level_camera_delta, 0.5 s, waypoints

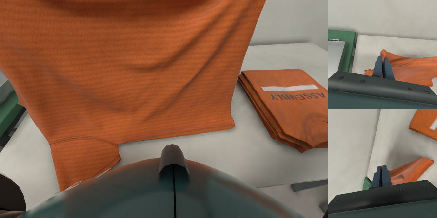R 224 11 386, -27 77 57, 57 61 -56, 4. L -318 16 318, 8 65 75, 99 0 -10, 5. Base. Head 3 50. Camera 1201, 0 77 64, 100 0 0

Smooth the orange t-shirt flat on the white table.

R500449456500499503497 L500454455505505499502 B500500500 E500499
